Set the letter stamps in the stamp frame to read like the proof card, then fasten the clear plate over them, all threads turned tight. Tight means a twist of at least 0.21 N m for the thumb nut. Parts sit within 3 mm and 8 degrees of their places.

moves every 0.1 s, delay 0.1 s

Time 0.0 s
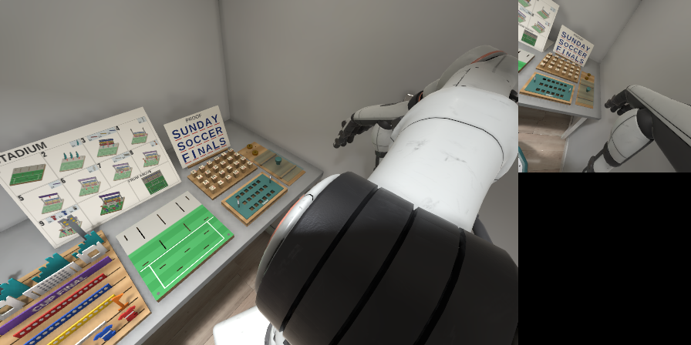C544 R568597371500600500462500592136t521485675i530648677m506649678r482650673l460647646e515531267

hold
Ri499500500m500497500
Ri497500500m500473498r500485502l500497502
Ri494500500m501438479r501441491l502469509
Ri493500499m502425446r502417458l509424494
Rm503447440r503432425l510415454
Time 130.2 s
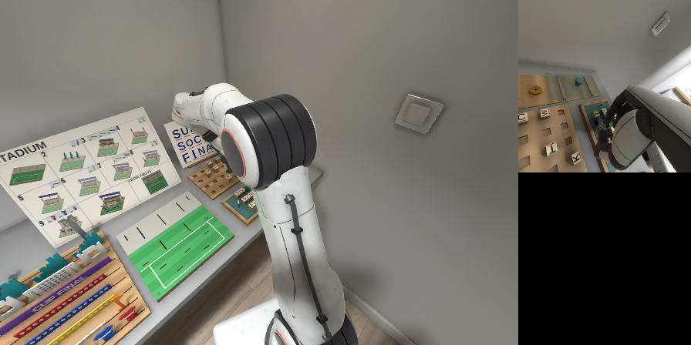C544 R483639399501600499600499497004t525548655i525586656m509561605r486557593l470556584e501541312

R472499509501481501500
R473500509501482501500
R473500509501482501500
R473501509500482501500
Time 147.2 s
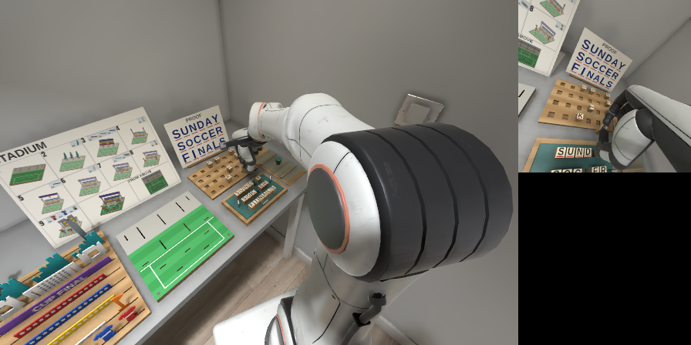C544 R489634403500600500457500590003t525549654i525583656m509564589r486560580l469559573e524530281

R514505493500482500500
R513508494499482500500
R509509495499485501500
R505510497500489501500
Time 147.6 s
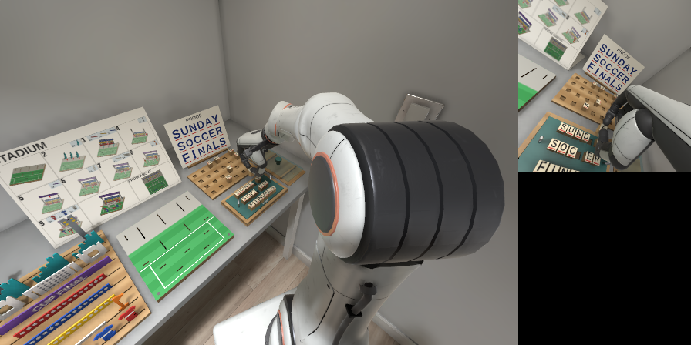C544 R494637400500600500435499576003t525549654i525583656m509564589r486560580l469559573e524530284

R502508499500494500500
hold
hold
R501499499
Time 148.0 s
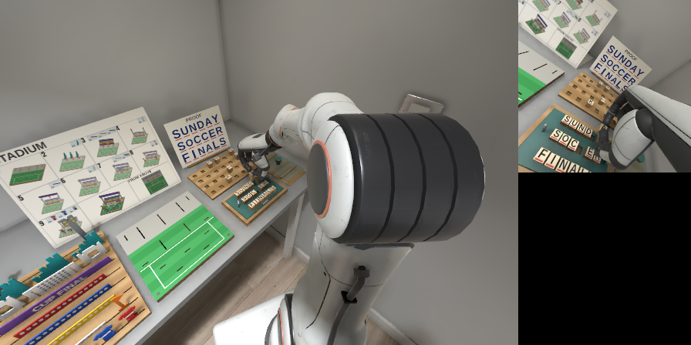C544 R494640400500600500431500573003t525549654i525583656m509564589r486560580l469559573e524530286

hold
R502501498500499500500
R504505495
R505509494
R504511496
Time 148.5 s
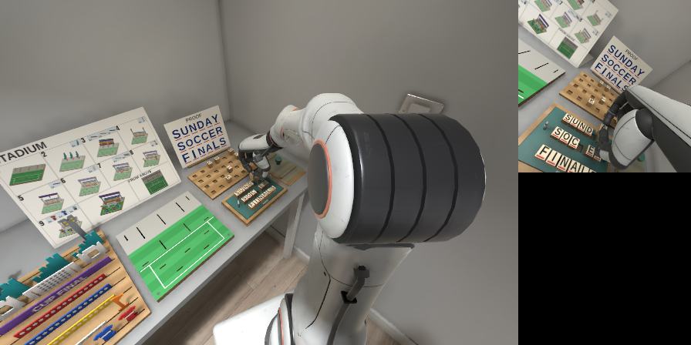C544 R495641399500600500431500572003t525549654i525583656m509564589r486560580l469559573e524530286

R501511498499500500500
R500508500
R500505500
R500504499
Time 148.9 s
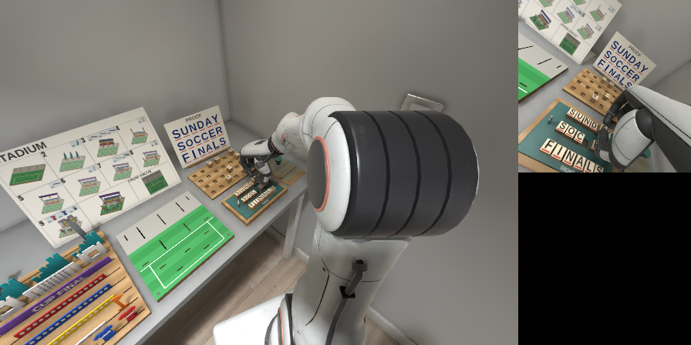C544 R496645398500600499431500572003t525549654i525583656m509564589r486560580l469559573e524531288

R500503499
hold
hold
hold
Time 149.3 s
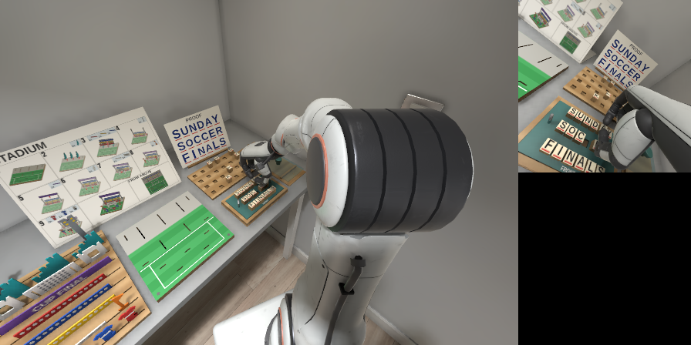C544 R496647398500600499431500572003t525549654i525583656m509564589r486560580l469559573e524531289

R501502500
R501505500
R500505500
R500503500t500505498i501496498
Rt500502499i500498499
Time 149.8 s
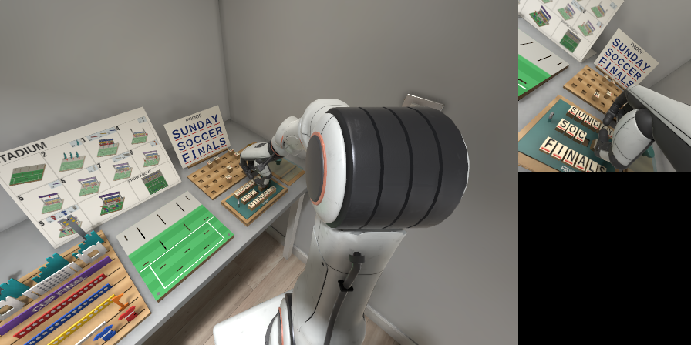C544 R496648399500600499431500572003t524549654i525583656m509564589r486560580l469559573e524531290

Rt500499500i500501500
Rt500498500
R500498499i500502500
R500490499t500499500m500498506r500499502l501498503
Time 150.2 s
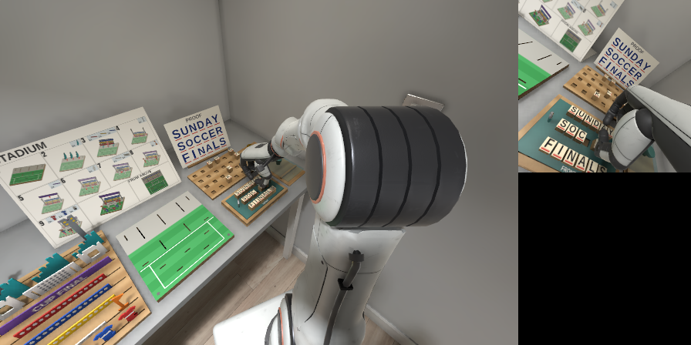C544 R496649399500600499431500572004t524548654i525584656m509564589r486560580l469559573e524531290

R500481500500501500500m500497510r500497509l501497505
R499480503501507500500m500497511l501497508
R498485506500513500500m500500509r500499504l500499505
R496490510500516499500m500500503r500500503
